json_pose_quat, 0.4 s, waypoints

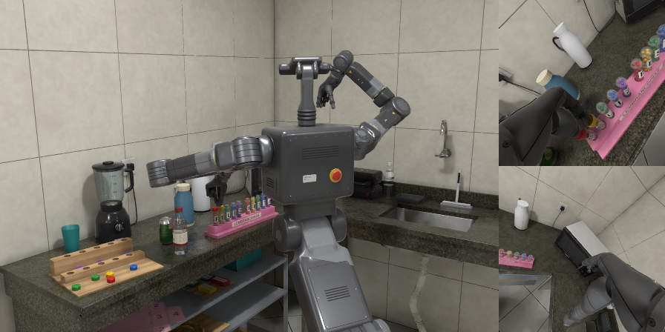R 388 -331 540, 0 0 -100, 100 0 0, 96, tips 15 -12 123, 21 106 124, 4 106 125, -13 107 122, -28 104 102. L 433 169 139, 2 0 -100, -99 -10 -2, 0, tips 13 -44 123, 21 -48 124, 6 -48 124, -10 -40 62, -21 -39 56. Base. Camera -1383 804 681, 90 -39 -19, -40 -92 -1
{"right": {"position": [0.388, -0.331, 0.540], "rotation": [0.000, -0.707, -0.708, 0.000], "gripper": 0.096, "thumb": [0.015, -0.012, 0.123], "index": [0.021, 0.106, 0.124], "middle": [0.004, 0.106, 0.125], "ring": [-0.013, 0.107, 0.122], "little": [-0.028, 0.104, 0.102]}, "left": {"position": [0.433, 0.169, 0.139], "rotation": [0.007, -0.743, 0.669, -0.010], "gripper": 0.000, "thumb": [0.013, -0.044, 0.123], "index": [0.021, -0.048, 0.124], "middle": [0.006, -0.048, 0.124], "ring": [-0.010, -0.040, 0.062], "little": [-0.021, -0.039, 0.056]}, "base": [0.000, 0.000, 0.000]}

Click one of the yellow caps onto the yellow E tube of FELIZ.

{"right": {"position": [0.389, -0.330, 0.540], "rotation": [0.001, -0.707, -0.708, 0.001]}, "left": {"position": [0.429, 0.172, 0.122], "rotation": [0.002, -0.743, 0.669, 0.002], "thumb": [0.019, -0.070, 0.110], "index": [0.020, -0.035, 0.118], "middle": [0.005, -0.036, 0.116], "ring": [-0.010, -0.041, 0.057], "little": [-0.021, -0.041, 0.053]}}
